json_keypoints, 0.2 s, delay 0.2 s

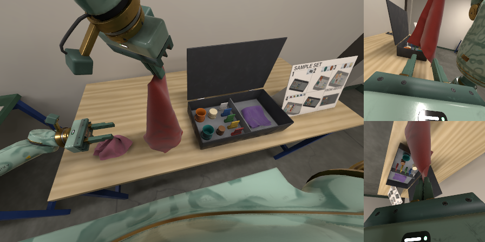R 390 -25 434, 33 -30 -90, 69 73 1, 2. L 405 186 219, -3 -100 -3, -100 3 0, 40. Base. Head -14 55. Camera 122 -17 605, 56 -14 -82, -24 -97 0
{"right": {"points": [350.9, 10.8, 541.7, 382.5, -32.7, 433.8, 397.5, -16.8, 434.0]}, "left": {"points": [408.5, 305.8, 223.0, 375.2, 186.7, 219.1, 435.2, 185.1, 218.9]}, "base": [0.0, 0.0, 0.000], "head": [-0.242, 0.961]}

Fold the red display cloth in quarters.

{"right": {"points": [339.5, 1.9, 542.9, 384.1, -32.6, 436.6, 393.7, -15.1, 436.7]}, "left": {"points": [408.4, 305.8, 223.0, 375.1, 186.7, 219.1, 435.2, 185.1, 218.9]}, "base": [0.2, -0.1, 0.000]}
